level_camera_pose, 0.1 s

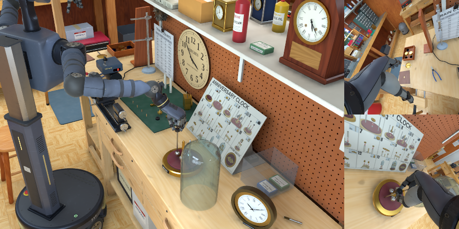R 26 937 1347, 1 100 -3, 98 -2 -17, 9, tips 15 32 124, 15 65 126, 6 45 63, -10 43 56, -22 41 51. L -582 654 2196, 0 100 0, -48 0 -88, 96, tips 15 12 123, 21 -106 124, 4 -106 125, -13 -107 122, -28 -104 102. Base. Camera 1111, 0 54 84, 100 0 0
R507734587501600497598498483009t500500500i500500500m500500500r500500500l500500500 L355664799500600500452500412096t500500500i500500500m500500500r500500500l500500500 B500500500

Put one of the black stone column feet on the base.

R507735587499599485599498483000t501513496i502486495
